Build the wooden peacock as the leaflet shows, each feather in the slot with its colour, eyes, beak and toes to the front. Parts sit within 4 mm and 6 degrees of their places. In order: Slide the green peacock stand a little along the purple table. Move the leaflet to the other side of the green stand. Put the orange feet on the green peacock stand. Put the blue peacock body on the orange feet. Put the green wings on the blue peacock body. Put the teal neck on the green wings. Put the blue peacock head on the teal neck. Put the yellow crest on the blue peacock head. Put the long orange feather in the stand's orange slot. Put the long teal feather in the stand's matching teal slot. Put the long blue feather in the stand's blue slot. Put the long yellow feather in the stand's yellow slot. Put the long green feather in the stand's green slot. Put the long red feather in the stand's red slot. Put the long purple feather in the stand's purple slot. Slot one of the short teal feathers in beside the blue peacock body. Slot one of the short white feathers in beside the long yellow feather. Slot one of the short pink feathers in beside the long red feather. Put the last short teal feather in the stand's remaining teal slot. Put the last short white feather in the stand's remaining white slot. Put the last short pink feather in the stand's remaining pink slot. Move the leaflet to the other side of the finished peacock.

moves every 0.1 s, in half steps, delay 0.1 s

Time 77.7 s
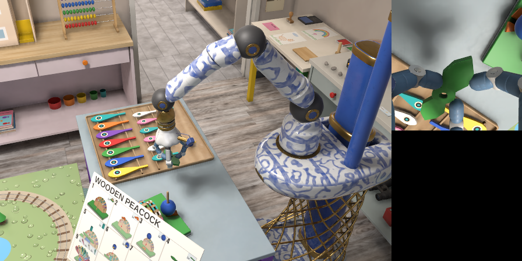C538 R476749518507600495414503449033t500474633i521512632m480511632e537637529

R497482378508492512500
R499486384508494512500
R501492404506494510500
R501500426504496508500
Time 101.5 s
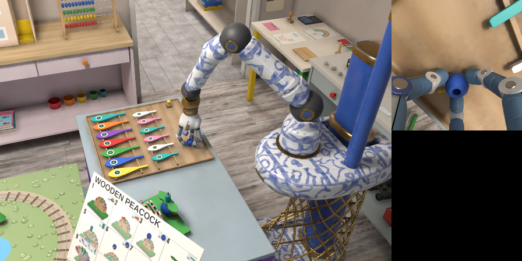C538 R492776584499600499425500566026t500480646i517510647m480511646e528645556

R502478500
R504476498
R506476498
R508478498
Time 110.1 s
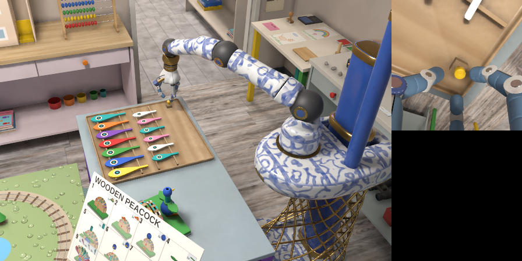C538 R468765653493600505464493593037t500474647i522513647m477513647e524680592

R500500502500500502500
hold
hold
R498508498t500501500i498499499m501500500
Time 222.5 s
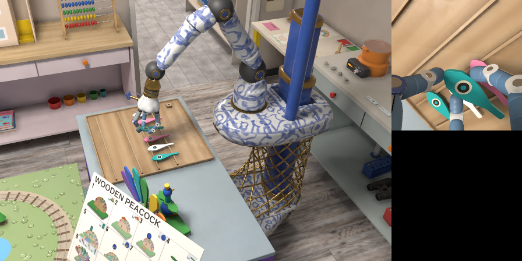C538 R448758580477596482572529563035t500475646i524513646m479512646e518645612

R519450382474488540500
R521448382476490540500
R523446382476490540500
R525446382477490542500
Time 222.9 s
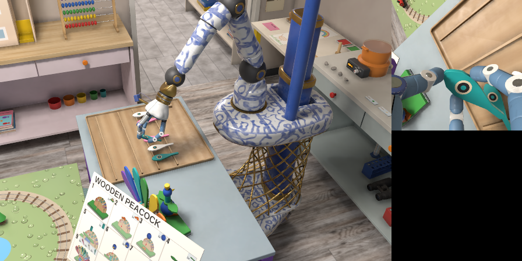C538 R452745551450577460550563559035t500475646i524513646m479512646e529640612

R525446384479492542500e528502462
R529446382482494540500
R531446384481496542500
R531452384483498542500
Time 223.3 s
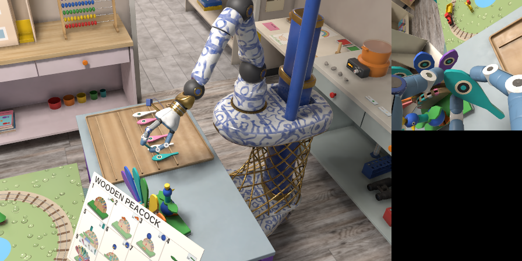C538 R458732525432552448525583551035t500475646i524513646m479512646e535642603

R533462382485498542500
R535474378485498542500
R536488376485500542500
R531510378486502540500e509580388
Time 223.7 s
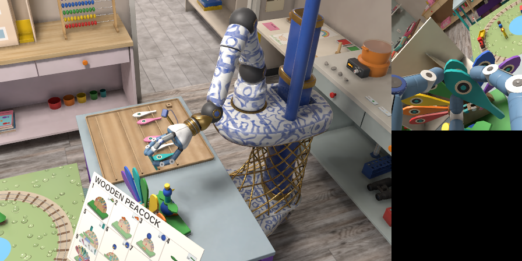C538 R465725499420524444498591542035t500475646i524513646m479512646e537651585

R529528384486502536500
R523538406488502528500
R515542434490502520500
R508536462
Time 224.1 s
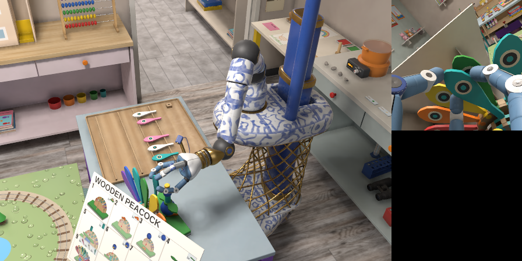C538 R470732478416502445480592534035t500475646i524513646m479512646e539670565

R500528484
R498516498
R498508500
hold
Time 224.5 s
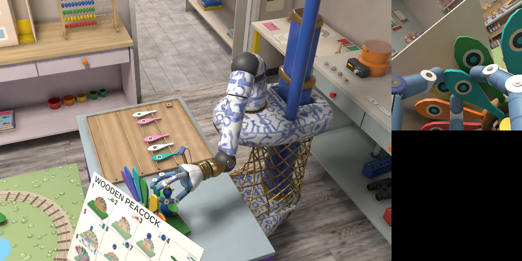C538 R470736476416500445479592534035t500475646i524513646m479512646e538675562

R498502502
hold
hold
R500502500498500502500i491497497
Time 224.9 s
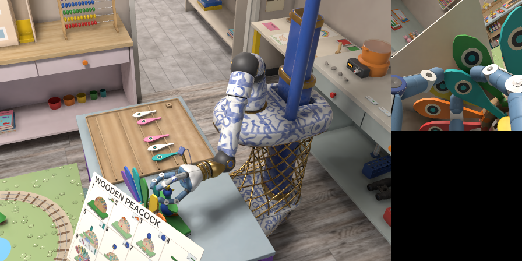C538 R470736476416500445479592533035t500475646i524513646m479512646e538675562

R500506500496502502500
R498510502
R498510502
R498508502
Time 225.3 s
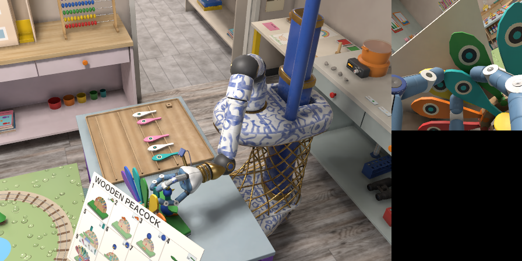C538 R470738477416499446478592532035t500475646i524514646m479512646e538677561

R500508502
R500508502
R500508502
hold
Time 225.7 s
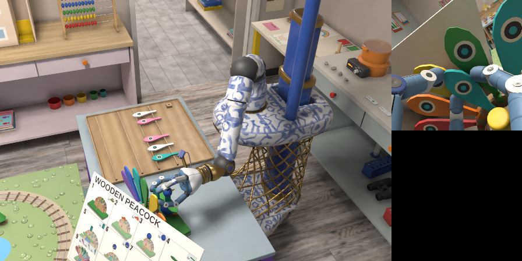C538 R470740477416499446478592532035t500475646i524514646m479512646e537678560

hold
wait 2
R498510502
R496520504
R496522504
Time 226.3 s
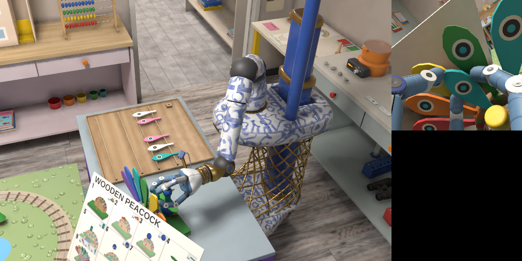C538 R470741477416499446478592532035t500475646i524514646m479512646e537679560

R498518504
R500510502
hold
hold
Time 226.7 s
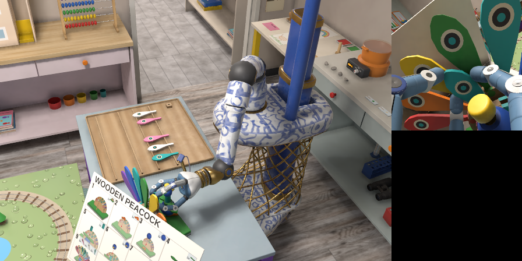C538 R469745478416499446478592532035t500475646i524514646m479512646e537681559

Rt500502499i493497498m505500498
Rt500501500i498499500m502500500
Rt500499500i501500500m499500500
R500500500t500499500i501501500m499501500
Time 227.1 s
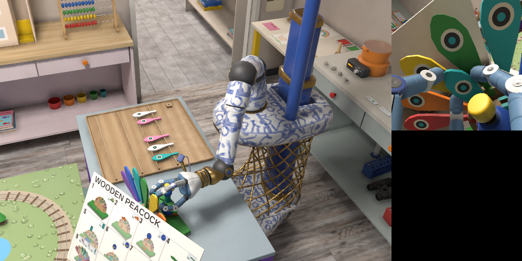C538 R469745478416499446478592532038t500474646i525514647m478512647e537681559

Rt500498500i501501500m498501500
Rt500498500i501501500
Rm499501500
Rm498502500
Rt500499500
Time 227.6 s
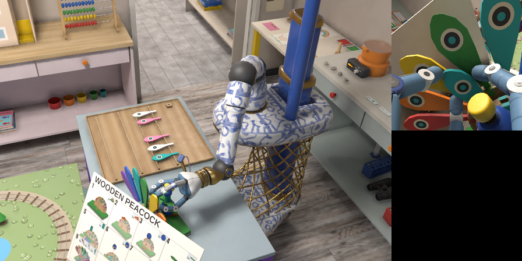C538 R469745478416499446478592532042t500472646i526515647m475514647e537681559

R504500504
R508498506
R512488510
R516478516498500500500t500499501
R516458526e516458520
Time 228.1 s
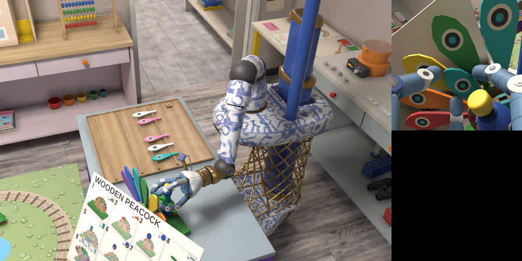C538 R471743480416499446478592532043t500471646i526515647m475515647e538678560

R514442536496500498500t500499500e518442532
R507428552496500496500
R499422568498500492500
R487430586504498484500
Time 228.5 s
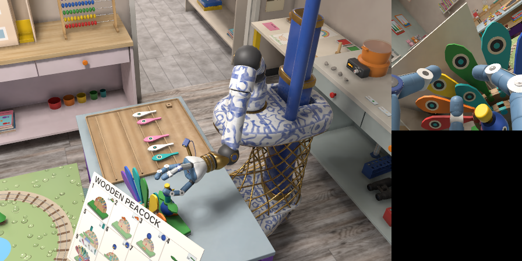C538 R474730489416499445480593530044t500470646i526515647m474515647e540662571

R473448600508500474500
R461474610514500462500
R453498613519500456500
R447518613521500456500
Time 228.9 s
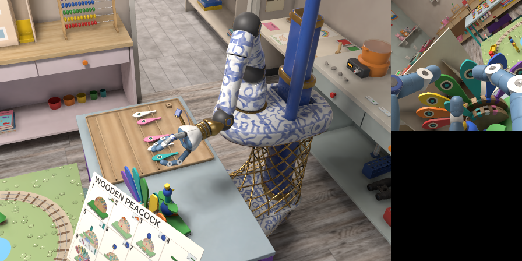C538 R467722511419522445500593537044t500470646i526515647m474515647e539644595

R445534609523500458500
R445544605521502458500
R447548605521502458500
R449552605522502460500
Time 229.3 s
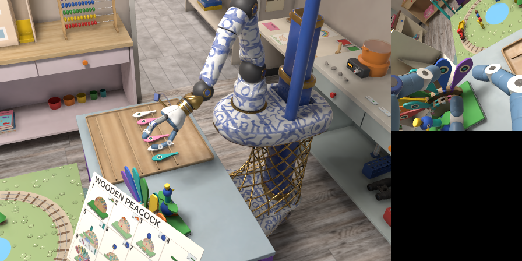C538 R456731535431553451528582550044t500470646i526515647m474515647e536639609

R451554605522502460500
R453554607522504460500
R457554609522504460500
R461552610525504458500e446518515
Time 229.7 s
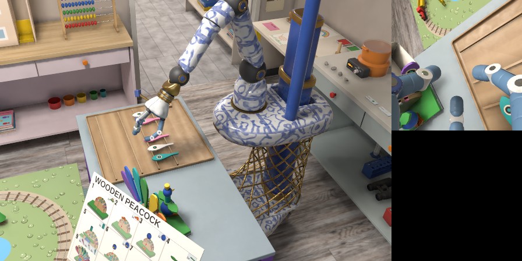C538 R446743558450578463550561561044t500470646i526515647m474515647e526641616

R465550614527506458500e444524507
R469546618529506456500
R475542618529506456500
R481538620526506462500
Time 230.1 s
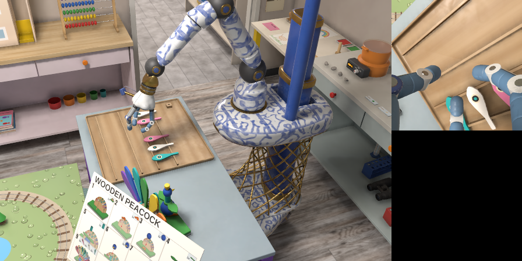C538 R439754583477595481567530568044t500470646i526515647m474515647e513647617

R485536620522508468500
R488536622518508476500
R491536620514508484500
R493536612
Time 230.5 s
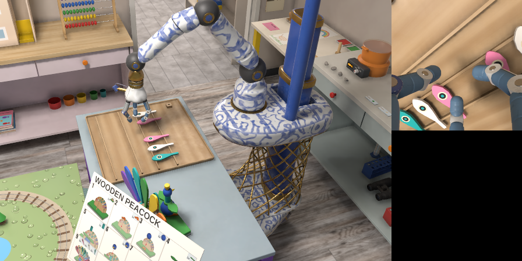C538 R436763611498600497574504567044t500470646i526515647m474515647e503654621

R493534598
R495526572502500500500
R495516546
R498508522
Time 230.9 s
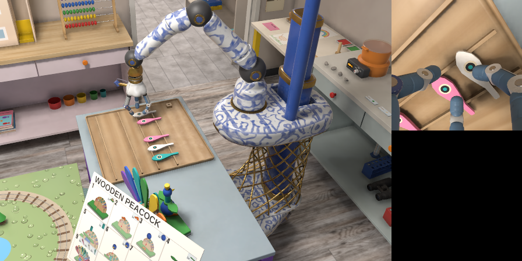C538 R435769630500600499575501566044t500470646i526515647m474515647e498656627

hold
R500500500
hold
Rt500498500i502501500m498501500
R500506498
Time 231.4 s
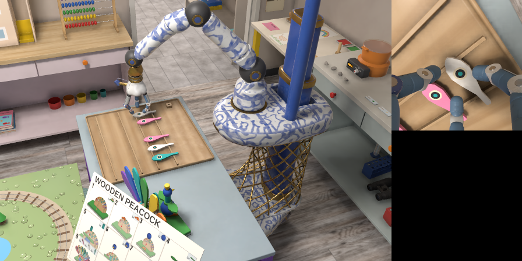C538 R434770631500600499575501566044t500470646i526515647m474515647e498657627

R500514498m498501500
R500526500e488510508
R500532500
R500526500
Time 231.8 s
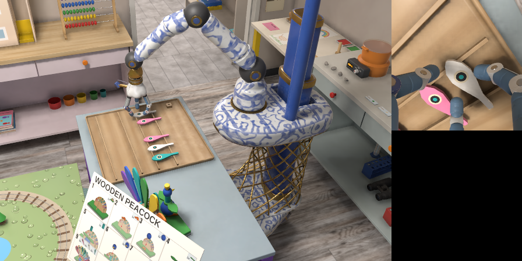C538 R434774631500600499575501566048t500468646i528516647m472516647e496659628

R500516498
R500508500
hold
hold
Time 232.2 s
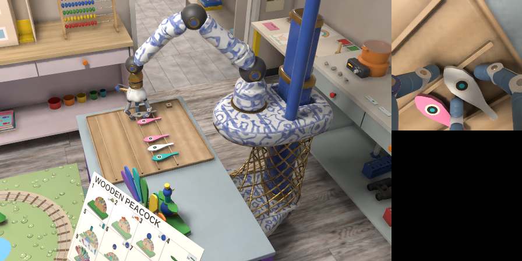C538 R434777631500600499575501566049t500468646i528516647m472516647e495660628

hold
Rt500505500i495497500m505497500
hold
Rt500505500i495497500
Rt500505500i495497499m505497500
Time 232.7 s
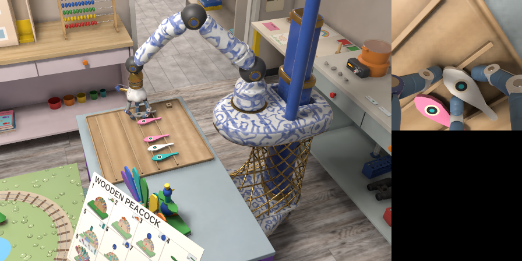C538 R434777631500600499575501566039t500473647i524514647m476514647e495660628

Rt500501500i498499499m501499499
Rt500503499i494496498m506497498
Rt500505498i491495497m508497497
hold
R500496500
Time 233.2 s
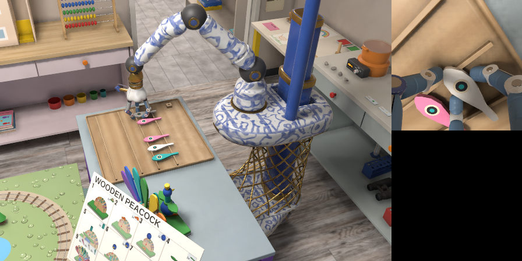C538 R434777631500600499575501566036t500474646i523513647m478512646e495660628

R500492500m506498498
R500486500
R500480500
R500474500
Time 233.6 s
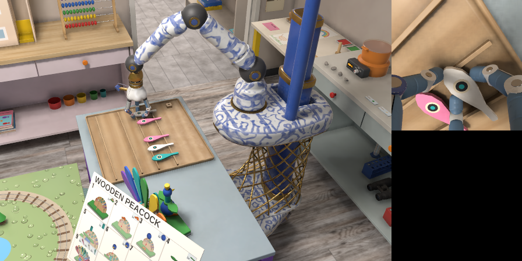C538 R434776631500600499575501566036t500474646i523513647m478512646e495659628

R500470500
R500472500
R500476500
R500484500m507499498
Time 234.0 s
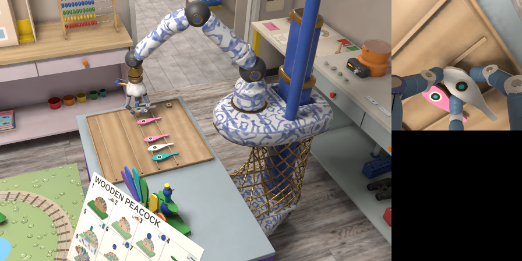C538 R434769631499600499575501566036t500474646i523513647m478512646e499656628

hold
hold
hold
R506496482504490500500
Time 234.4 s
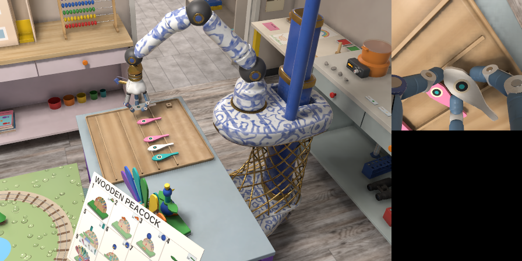C538 R434768631500600499575501566036t500474646i523513647m478512646e499656628

R510490462508476500500
R517480438516458500500
R525474420522444498500
R531470406526432494500
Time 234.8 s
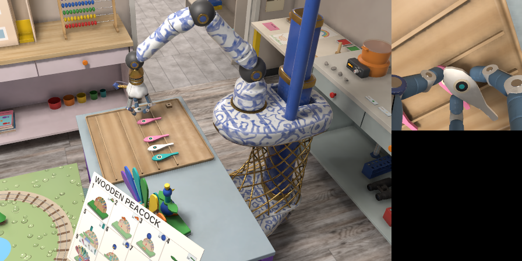C538 R438764619498599510553492585036t500474646i523513647m478512646e504653619

R531466402528426490500
R529464406530424486500
R529464412530424482500e519502458
R529464420528424482500
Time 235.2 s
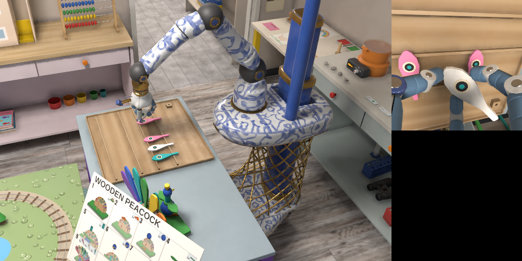C538 R445756599496595530497470595036t500474646i523513647m478512646e510652608

R529464426526422484500
R531466428528422486500
R529468432528424486500
R529470434530424484500t500503499m507500498
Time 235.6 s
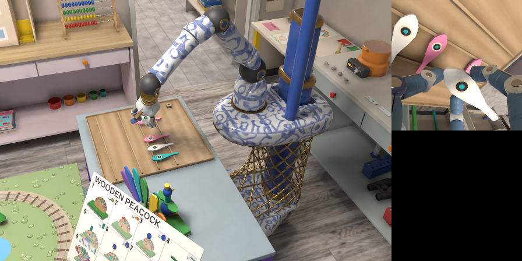C538 R451749584483588544442455568036t500474646i523513647m478512646e516651601

R529470438532424482500
R529472440534426480500
R529474440536430480500
R529476440538430478500
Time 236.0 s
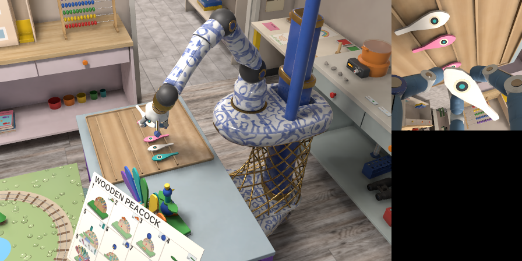C538 R457742570467579551412455513036t500474646i524513647m478513646e520651594

R529478440538430476500
R529478440540432476500
R529480440542432477500
R529482438542432477500
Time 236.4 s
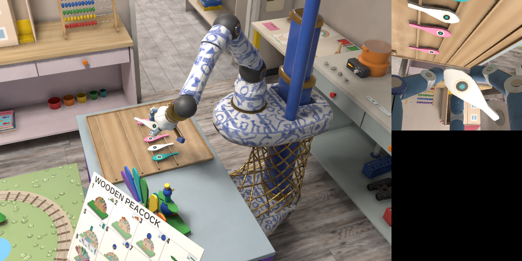C538 R463737557452570553414477454036t500474646i524513647m478513646e524653589

R529484438544432477500
R527484438546434477500e506514478
R527486438546436479500
R527488438546436479500
